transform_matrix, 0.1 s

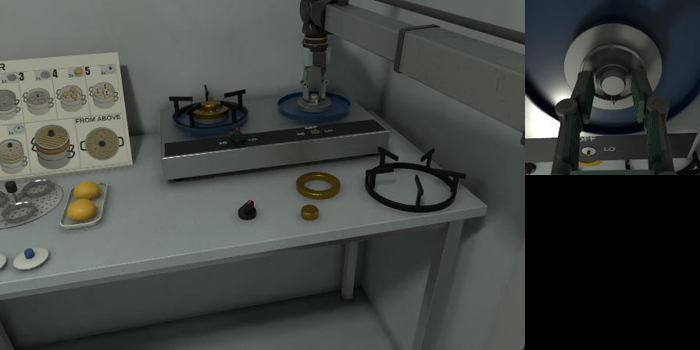R 1045 153 125, 0 0 -100, -1 -100 0, 35. Camera -70 530 531, 85 -17 -50, -21 -98 -3
matrix: 1.000 -0.007 0.002 1.045 -0.007 -1.000 -0.004 0.153 0.002 0.004 -1.000 0.125; gripper: 0.035

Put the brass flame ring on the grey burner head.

matrix: 1.000 -0.007 0.002 1.044 -0.007 -1.000 -0.004 0.153 0.002 0.004 -1.000 0.146
